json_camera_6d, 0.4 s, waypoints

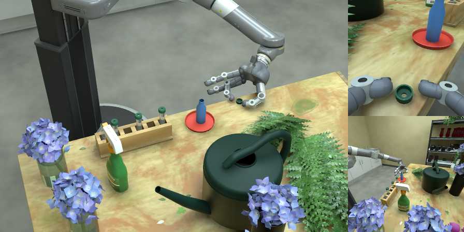R 226 -49 1968, -51 80 -31, -83 -37 42, 33, tips 0 -30 158, 30 125 157, 0 27 160, -30 125 157. Camera 1378, 0 -70 -71
{"arm": {"position": [0.226, -0.049, 1.968], "rotation": [-0.219, -0.472, -0.854, -0.830, -0.370, 0.418], "gripper": 0.033, "thumb": [0.000, -0.030, 0.158], "index": [0.030, 0.125, 0.157], "middle": [0.000, 0.027, 0.160], "ring": [-0.030, 0.125, 0.157]}}

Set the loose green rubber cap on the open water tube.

{"arm": {"position": [0.230, -0.051, 1.971], "rotation": [-0.191, -0.504, -0.842, -0.848, -0.347, 0.401], "gripper": 0.033, "thumb": [0.000, -0.030, 0.158], "index": [0.030, 0.125, 0.157], "middle": [0.000, 0.027, 0.160], "ring": [-0.030, 0.124, 0.157]}}
